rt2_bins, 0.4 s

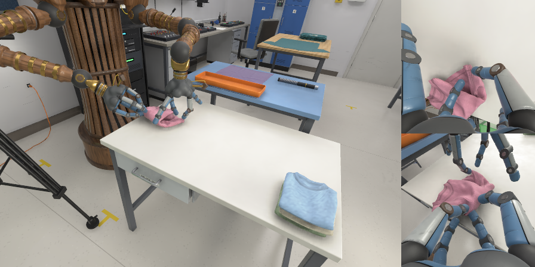R 717 -67 744, 48 70 -53, 27 -69 -67, 0, tips 0 -10 178, 45 0 179, 2 10 178, -48 0 179. L 847 65 748, 0 0 -100, 99 17 0, 30, tips 0 25 179, 143 0 160, 0 -25 179, -146 0 158. Base. Camera 1556 -417 1231, -62 54 -57, 63 78 6

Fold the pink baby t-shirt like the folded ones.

0 128 128 128 128 128 128 254 128 128 128 128 128 128 128 128 128 128 128 128 129 128 115 128 128 128 215 128 128 128 128 128 128 128 128 128 128 128 128 128 128 128
